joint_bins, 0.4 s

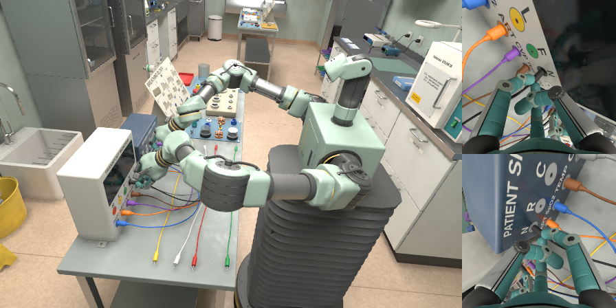R joints 107 18 -112 90 -133 71 74, 667 -57 974, 63 5 -77, -76 21 -61, 20, tips 0 28 102, 7 9 146, -8 12 146. L joints 107 27 -113 96 -135 62 71, 669 96 976, 67 -14 -73, 74 11 66, 22, tips 0 -28 103, 9 -12 148, -7 -11 146. Torso joints 308. Base. Camera 357 798 1614, 0 -82 -58, -100 -6 7

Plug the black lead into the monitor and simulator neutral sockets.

129 130 127 140 121 132 137 2 128 128 128 128 128 128 128 128 128 128 130 127 139 119 132 136 6 128 128 128 128 128 128 128 128 128 128 128 128 128
